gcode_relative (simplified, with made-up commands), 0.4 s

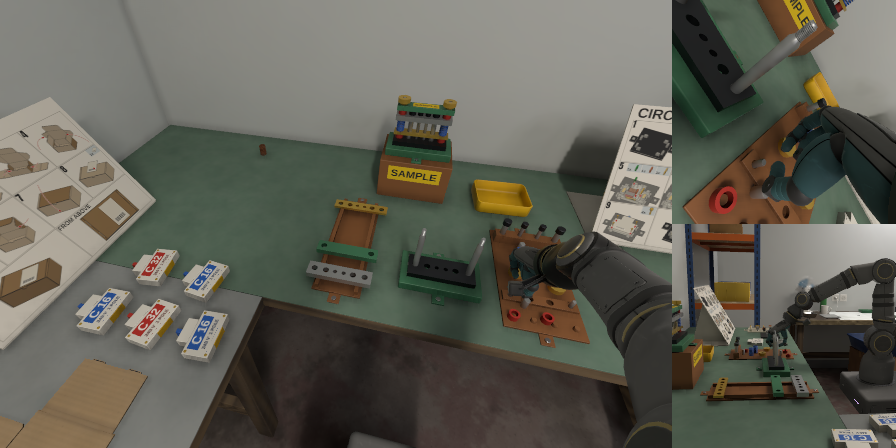R 454 -75 844, 3 -14 -99, 99 17 0, 7, tips 14 24 89, 15 52 90, 5 37 61. Base. Camera 20 178 1345, 71 17 -69, 23 -97 0

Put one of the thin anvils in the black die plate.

G91 G1 X-0.6 Y0.0 Z-23.4 A0.0 B0.0 C0.0 S9.5
M100 (thumb) 0.1 -1.8 1.4
M100 (index) -1.0 4.4 1.8
M100 (middle) 0.0 -0.1 1.9
